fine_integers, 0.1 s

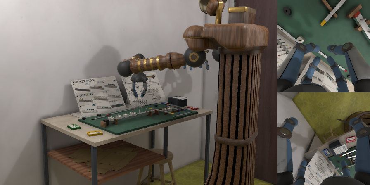R 451 -678 318, 0 0 -100, 0 100 0, 195, tips 0 -110 179, 109 0 179, 0 109 179, -109 0 179. L 661 -61 139, -1 1 -100, -97 26 1, 39, tips 0 29 179, 29 0 178, 0 -29 179, -29 0 179. Base. Camera -612 1918 573, 53 -83 -17, -84 -54 0
45055,-67789,31753,-8,-31395,-14,19540,0,-10958,17893,10937,1,17900,4,10938,17899,-10938,3,17899,66136,-6094,13949,19115,-24901,-179,3883,0,2927,17890,2870,-5,17845,-15,-2916,17888,-2879,9,17866,0,0,0

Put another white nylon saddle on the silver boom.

45053,-67787,31769,-9,-31409,-17,19540,0,-10955,17894,10935,1,17900,4,10935,17900,-10935,2,17900,68339,-10899,13515,19135,-24952,19,3905,0,2893,17917,2971,-4,17885,-15,-2902,17927,-2917,10,17882,0,-5,-1
